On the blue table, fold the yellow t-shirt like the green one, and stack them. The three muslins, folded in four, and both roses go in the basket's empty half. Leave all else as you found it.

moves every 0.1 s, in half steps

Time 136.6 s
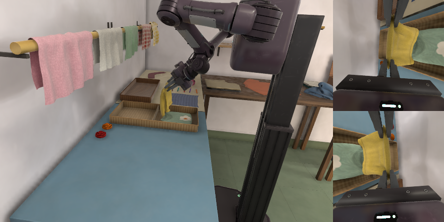C524 R507586540425565487434426509008e599512611 L503586514431565532566574491008e505494458

hold
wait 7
R498502499500500502500 L498502499500500502500e503492505
R492506500501500504500 L492506500501500504500e504494509
R484510502501500504500 L486510501501498504500e503498505
R480514503501500506500 L482514502501500504500e501500504
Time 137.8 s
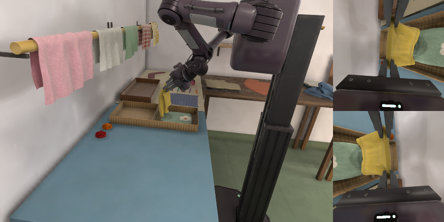C524 R504588541424564488435424509008e597513611 L501588515430564532565576492008e505493459

R478514501501498506500 L478516501501500506500e500504502
R480516503501500506500 L480514501501500506500
R484516502501500506500 L484516500501500506500
R490518500 L488518501
R496520499500500502500 L496522499500500502500
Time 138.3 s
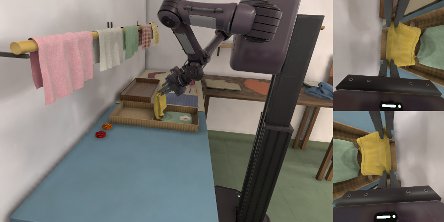C524 R499593541421561488438422508008e593516610 L495593516427560532561579492008e506495460

R502524500 L503524497e498524499
R510526498 L511524495e496534493
R514524497 L516522496e496538491
R517522496 L517522496e496538493
R517520496 L517522494e501532498
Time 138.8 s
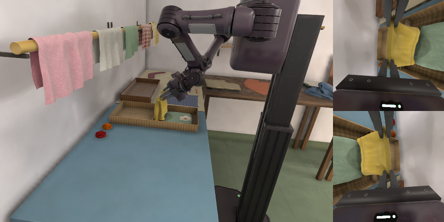C524 R502600541421560488439421508008e591519609 L498600515427560532561579492008e505505459

R517522496 L517522496e502528501
R517522496 L520520497e503534497
R519520495 L521520495e499542486
R521518495500500500500 L523518494500500500500e499546480
R523518494 L523516492e502542481
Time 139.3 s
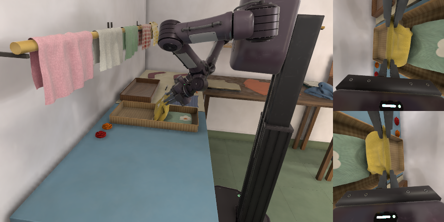C524 R507606541421561488438422508008e591522608 L504606515427561532562578492008e505516456

R525518494500500498500 L523516494500500498500e501538479
R524516496 L523518494e504536481
R524516496500500498500 L523516494e502534481
R523518494 L525516494501500498500e504528483
R521518495500500498500 L525516494e506522492
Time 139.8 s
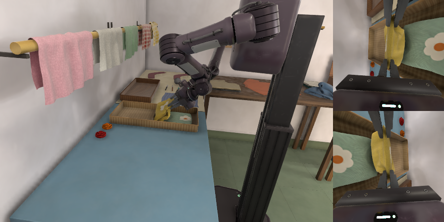C524 R513611540422562487437423508008e592525607 L510611514429562532563577492008e506527450

R523518494 L523516494500500498500
R525516494501500498500 L525516494
R525516494501500496500 L526516496500500498500
R525514494499500496500 L525514494499500496500
R525514494499500496500 L527514493501500494500
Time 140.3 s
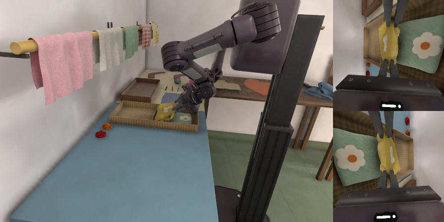C524 R520616539425564487434425509008e593527607 L516616513430565532566575491008e509533449

R528514495501500494500 L527514493501500494500
R528514495501500494500 L525514494499500496500
R525514494499500496500 L527514493499500496500
R525514494499500496500 L528514495501500494500
R525516494499500494500e512508497 L528514495501500494500
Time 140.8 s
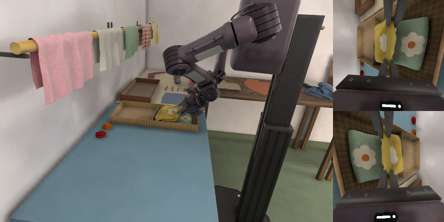C524 R527620538428568487431429509008e595528607 L523620512434568532570571491008e511537450

R528514495501500494500 L527514493499500494500
R528514495501500494500 L527514493499500494500
R528514495498500492500 L527514493500500492500
R527514493498500492500 L527514493500500492500
R523512494501500494500 L523510494499500494500
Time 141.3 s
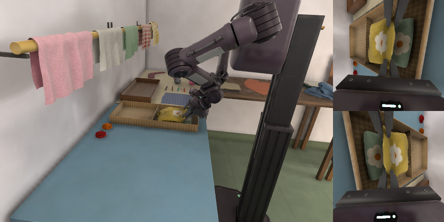C524 R534624537433573486426433510008e597529607 L530625511439573531574567491008e513539450

R519510495501500494500 L521508495499500494500
R516506496 L516506496
R512504497500500498500 L512504497499500496500
R508502498500500498500 L505502497
hold
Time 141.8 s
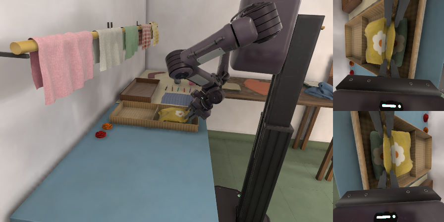C524 R536626537435575486424436510008e598529606 L533626511441575530576564490008e514541450

hold
hold
R503498497501502498500 L504498499501502498500e493482514
R506498499501502494500 L504500499501504494500e492470516
R506498499498504492500 L504500499498504492500
R508498500498506490500 L504498499498504490500
